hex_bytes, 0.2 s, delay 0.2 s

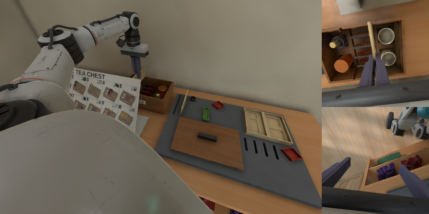R 366 230 -228, 0 100 0, -66 0 76, 128. L -127 371 638, 0 100 0, -94 0 33, 5. Base. Head 49 44. Camera 532, 0 69 72, 100 0 0

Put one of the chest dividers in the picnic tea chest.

80080080080080080000080280484A800800800FFF800800800800800
